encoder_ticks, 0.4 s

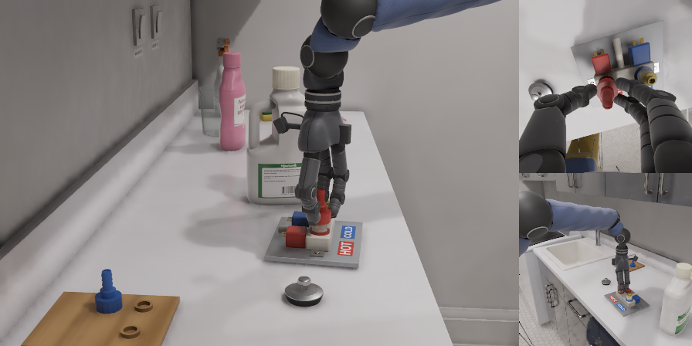R joints 144 36 -139 102 -71 38 -117, 751 -328 84, 0 0 -100, -16 -99 0, 28, tips 0 -25 176, 15 25 178, -15 25 178. Torso joints 493. Base. Camera 507 693 469, 31 -90 -29, -94 -33 0
3686,2457,471,3205,1240,2476,717,28,0,-25,176,15,25,178,-15,25,178,493,0,0,2048

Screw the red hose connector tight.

3652,2480,530,3196,1183,2452,1230,13,0,-7,170,15,12,174,-15,10,173,494,0,0,2048
